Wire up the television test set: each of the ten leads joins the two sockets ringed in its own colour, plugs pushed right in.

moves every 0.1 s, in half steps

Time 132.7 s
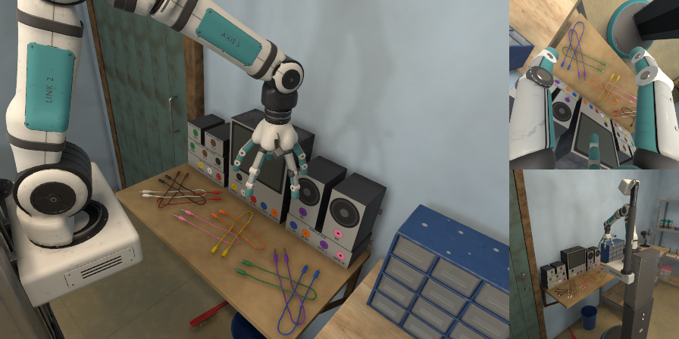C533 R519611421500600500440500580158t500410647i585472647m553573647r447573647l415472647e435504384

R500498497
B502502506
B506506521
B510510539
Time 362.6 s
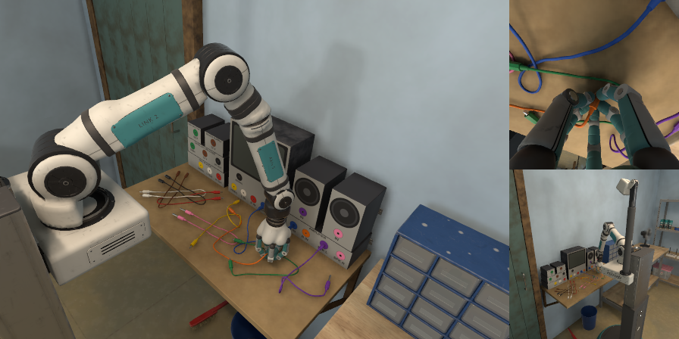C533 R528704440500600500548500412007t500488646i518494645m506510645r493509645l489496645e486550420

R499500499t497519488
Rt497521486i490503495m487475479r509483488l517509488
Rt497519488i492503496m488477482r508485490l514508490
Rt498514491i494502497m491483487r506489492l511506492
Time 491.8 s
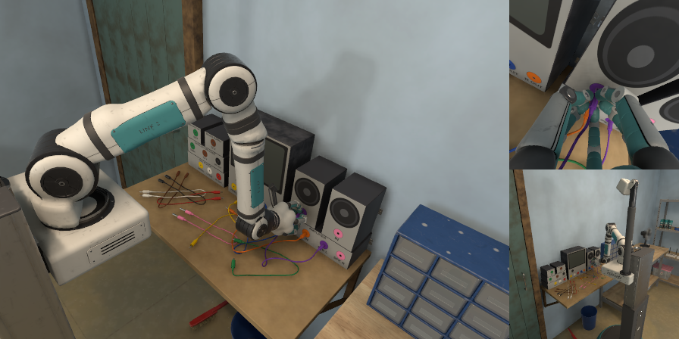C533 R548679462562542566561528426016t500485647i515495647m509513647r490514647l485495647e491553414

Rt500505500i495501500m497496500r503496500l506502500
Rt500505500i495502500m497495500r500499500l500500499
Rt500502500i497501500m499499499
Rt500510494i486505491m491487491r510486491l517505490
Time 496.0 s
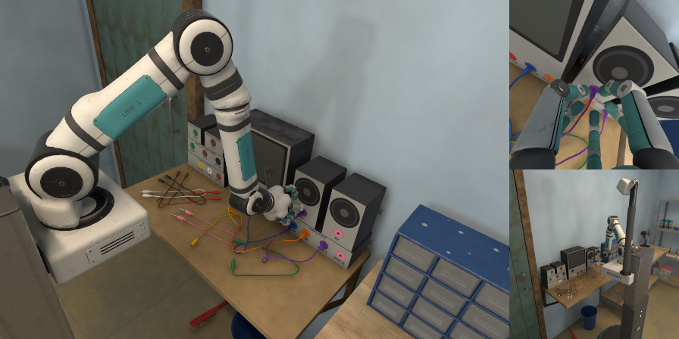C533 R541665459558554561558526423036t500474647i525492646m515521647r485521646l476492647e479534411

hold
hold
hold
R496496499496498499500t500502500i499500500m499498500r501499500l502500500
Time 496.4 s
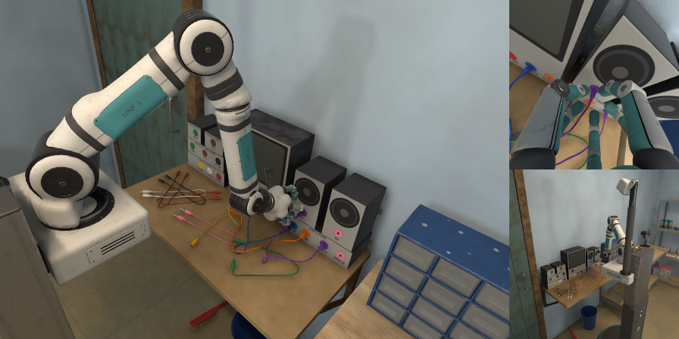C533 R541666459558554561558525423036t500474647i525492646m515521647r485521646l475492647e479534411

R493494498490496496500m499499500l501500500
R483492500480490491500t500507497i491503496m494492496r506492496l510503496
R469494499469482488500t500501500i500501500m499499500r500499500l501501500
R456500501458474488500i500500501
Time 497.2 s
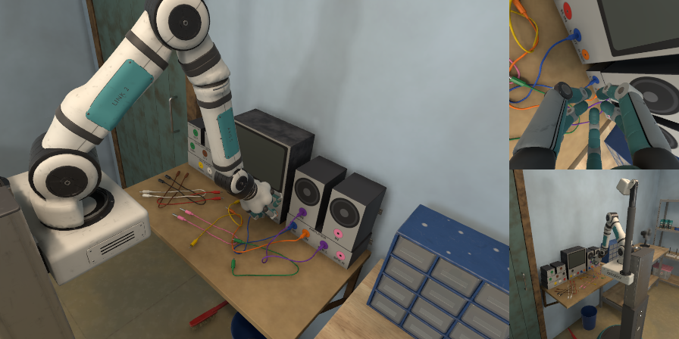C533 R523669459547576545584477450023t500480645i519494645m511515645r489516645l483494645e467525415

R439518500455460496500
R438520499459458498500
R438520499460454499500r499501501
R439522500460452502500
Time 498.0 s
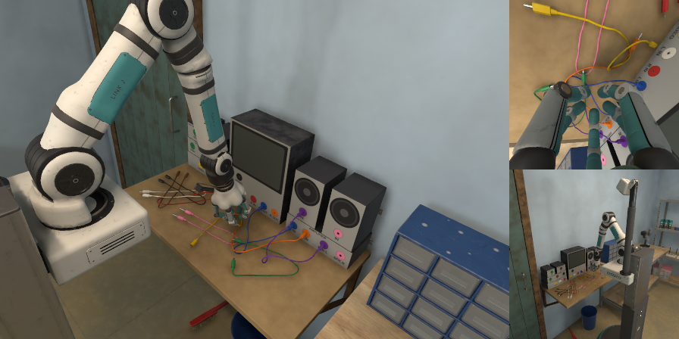C533 R495680458521596519590474534029t500478646i521493647m513518646r487518647l479493646e458523424

R438528499470448512500
R442530500473450512500
R445530500476450515500
R446532499476450518500
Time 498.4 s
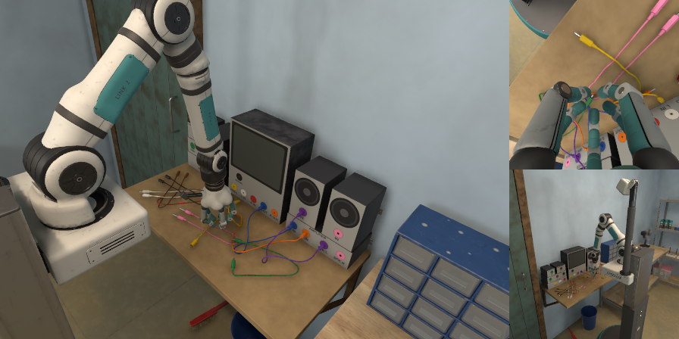C533 R482687458506600504571493570029t500478646i521493647m513518646r487518647l479493646e457527432

R449534499476450518500
R459534498480456517500
R470530498484466515500
R483522497490478510500
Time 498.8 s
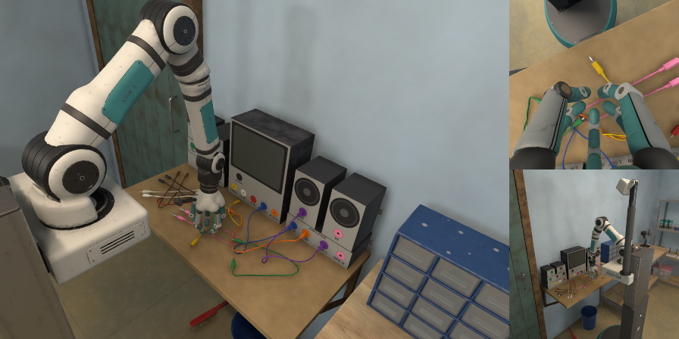C533 R474694458495599489547512588029t500478646i521493647m513518646r487518647l479493646e457534440

R494512497496490504500
R499504496499496501500
R500500497
hold
hold
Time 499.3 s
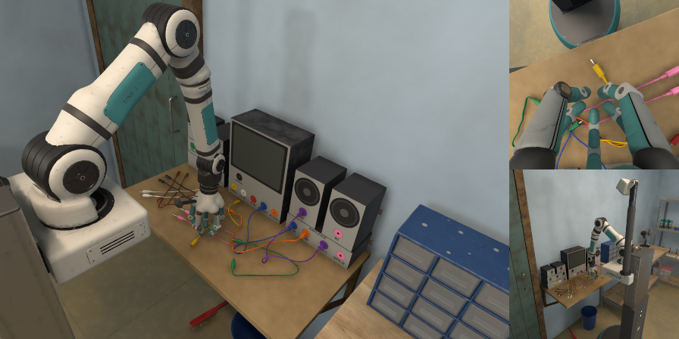C533 R473695458495599487544514589029t500478646i521493647m513518646r487518647l479493646e458536442

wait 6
R501498496
hold
hold
hold
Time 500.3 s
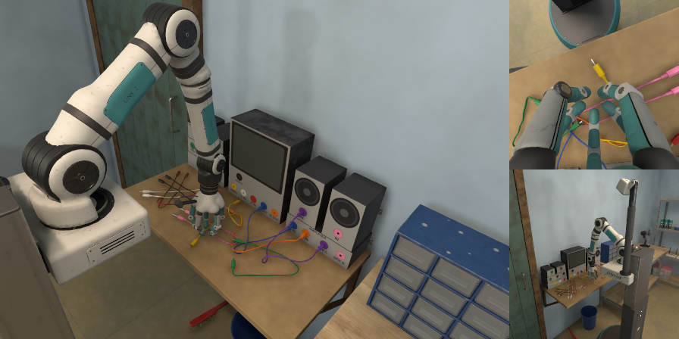C533 R473695457495599487544514589029t500478646i521493647m513518646r487518647l479493646e458536442

R492500494
R483502491
R478504491
R478508491501500501500
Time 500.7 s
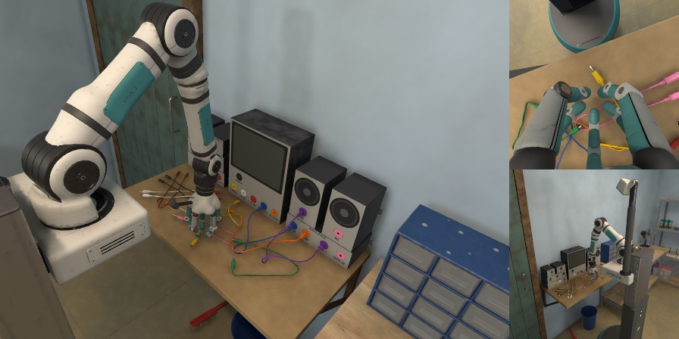C533 R469696456495599487544514589029t500478646i521493647m513518646r487518647l479493646e457536443

R478510488
R478512488
R479516490
R480518491
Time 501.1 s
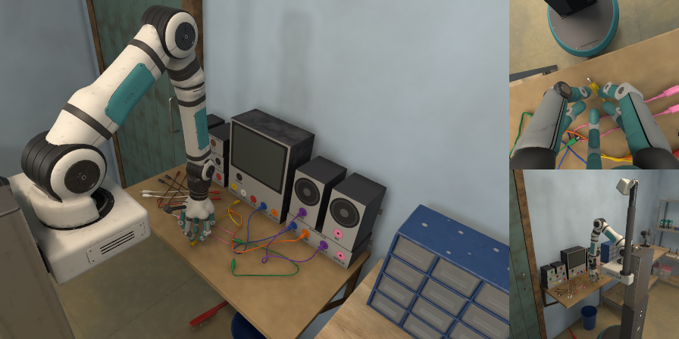C533 R465700455494599488544514589029t500478646i521493647m513518646r487518647l479493646e456538445

R487520493
R494524494
R497522497
R499518496
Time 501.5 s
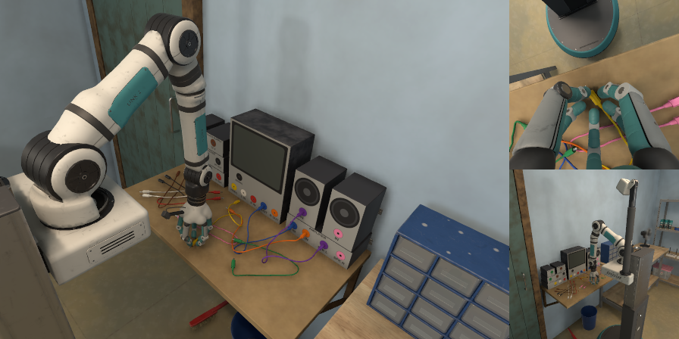C533 R463705454494599488544514589029t500478646i521493647m513518646r487518647l479493646e457542448

R500514497
R501512499
R501508499
Ri498500500m499499500r501499500l501500500
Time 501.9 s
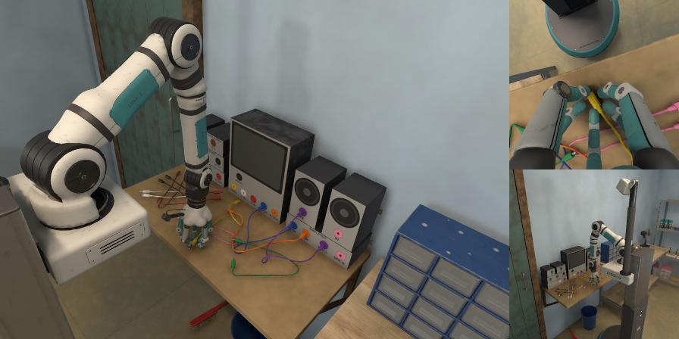C533 R463707454494599488544514589029t500476647i521493647m514517646r487517646l479493646e458544449

Ri495501500m497497500r503497500l504501500
R500504497t500501500
Ri495502500m497497500r503497500l505502500
Ri495502500m497497501r502497501l505502500
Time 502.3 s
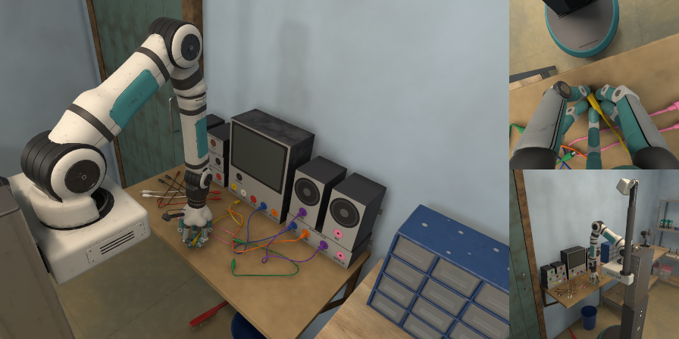C533 R464707454494599488544513589024t500476647i516495647m512514646r489514646l483495647e458544449

Ri495502500m500502501r500501501l505502500
Ri495502500r500502500l505502500
Ri494502499l505502500
Ri499500499m500502500l505501500
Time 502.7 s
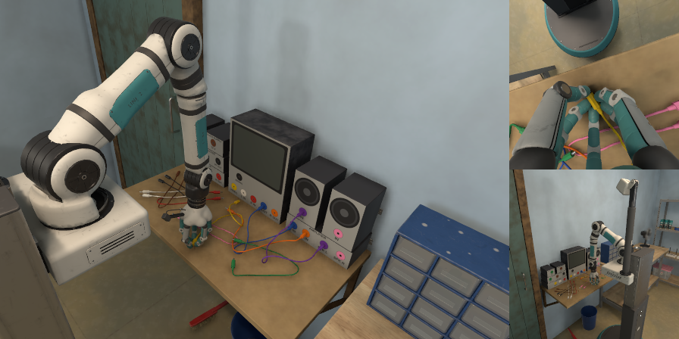C533 R463707454494599488544513589024t500476647i513497648m511515646r489514646l487497648e458544449

Rt500506497i492502495m495495497r505495497l507501496
Rt500514493i481505488m489485490r511485490l517505488
Rt500521488i472508479m483478482r517478482l526507479
Rt500521488i471508478m483477481r517478481l527508478
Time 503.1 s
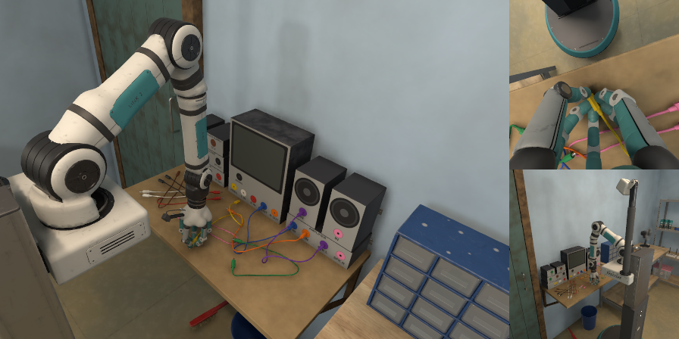C533 R463707454494599488544514589018t500479646i512498646m510512645r490511645l489498646e458544449

Rm483479482r517480482l527507479
Rr516481483
Ri472506479l527506480
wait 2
R501494499
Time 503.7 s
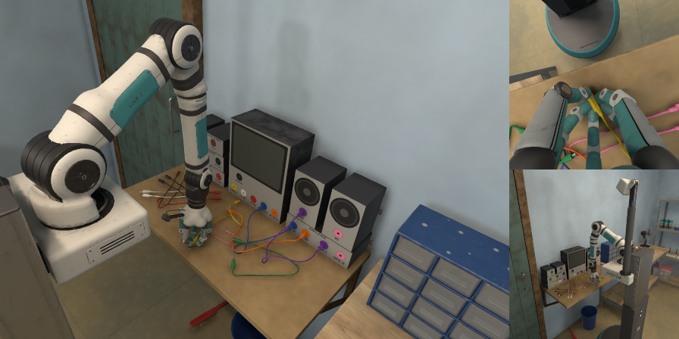C533 R463707454494599487544514589018t500479646i512498646m510511645r491511644l489498645e458544449

R501486501504500499500
R503468503511502495500m483481483r517482483l527505479
R501448504517508492500
R493434510514520492500
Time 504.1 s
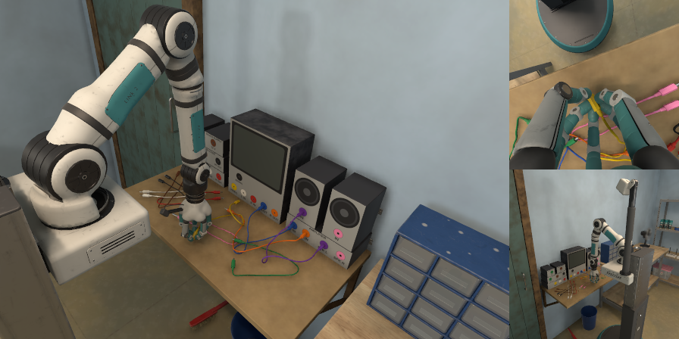C533 R464699456498600496548504587017t500480646i512498646m510511645r491510644l489498645e456537445

R486432517510532493500i471505479r517482484l527504480
R481436524504540496500
R478440526501546499500
R475444526500546500500
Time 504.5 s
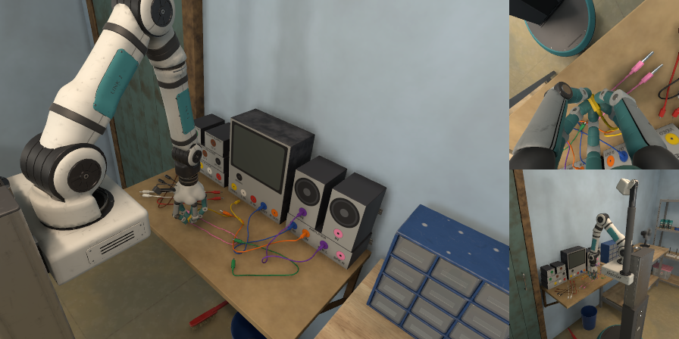C533 R459685461500600500573500568017t500480646i512498646m510511645r491510644l489498645e446525438

R473448529501546501500
R471452531501546501500
R470454532500546500500
R470456535500546500500i471504479r518483484l528503479
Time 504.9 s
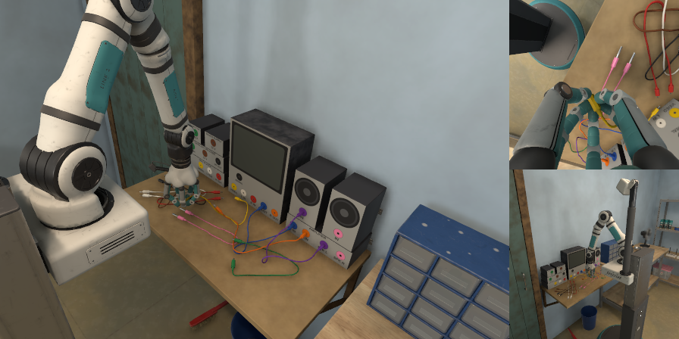C533 R452674469500600500592500538017t500480646i512498646m510511645r491510644l489498645e437518433

R470458538500546500500
R470460540500546500500
R468462542501546501500
R468464545501544501500
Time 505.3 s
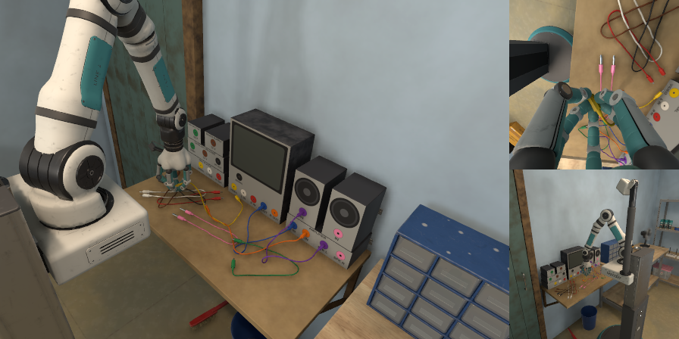C533 R445666479500600500600500504017t500479646i512498646m510511645r491510644l489498645e430515431

R468464547500542500500
R465464550500542500500
R464466552501540501500i470503479m482482483r518484484
R462464553501534501500
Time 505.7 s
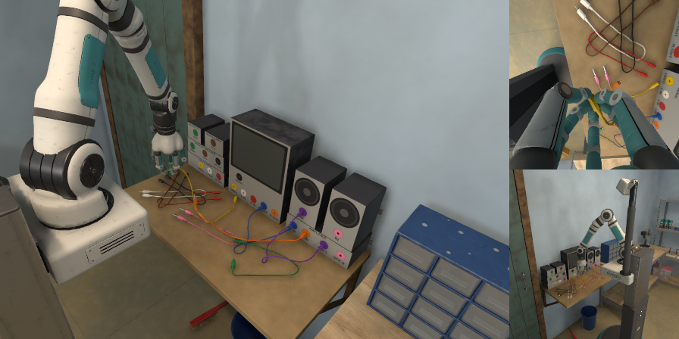C533 R437658491500600500596500473017t500479646i512498646m510511645r491510644l489498645e425514431

R459464556500526500500
R459464556500516500500
R459464553l528502479
R464468543501502501500
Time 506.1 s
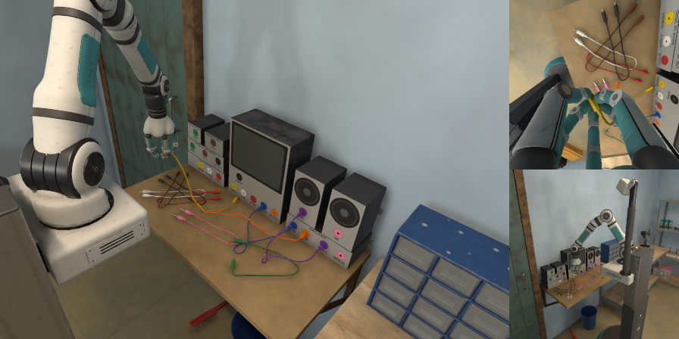C533 R428651503500600500593500464017t500479646i512498646m510511645r491510644l489498645e420515432

R473476532
R484484518
R493492507
R499496501
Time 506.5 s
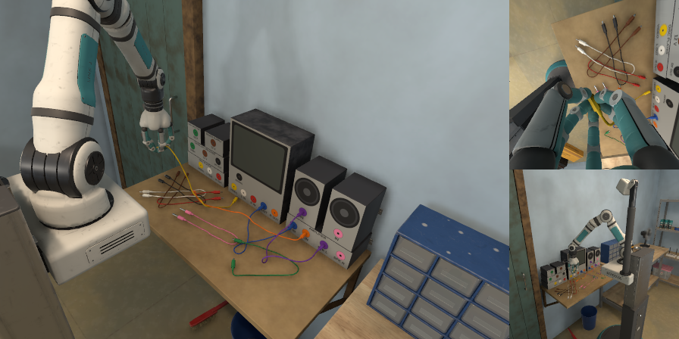C533 R425648507500600500593500463017t500479646i512498646m510511645r491510644l489497645e419515433

R500496497500500500500i470502478m481483483r519485484l529501479
hold
R500498497
hold
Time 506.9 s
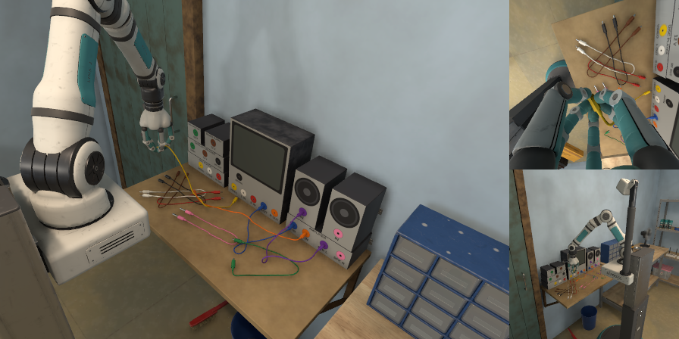C533 R425648508500600500593500463017t500479646i512498646m510511645r491510644l489497645e419515433

hold
hold
hold
R499496499
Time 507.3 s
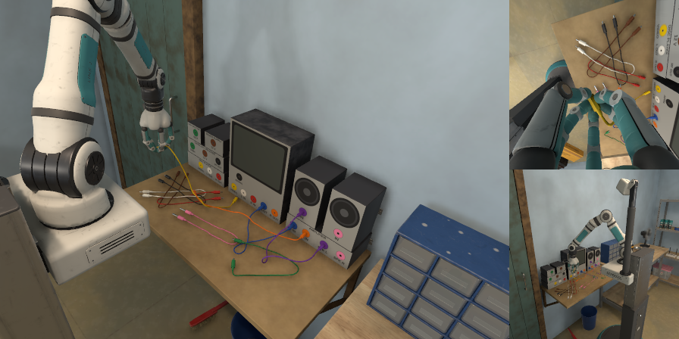C533 R425648508500600500593500463017t500479646i512498646m510511645r491510644l489497645e419515433

R494496500
R491496503
R491496505
R493494504
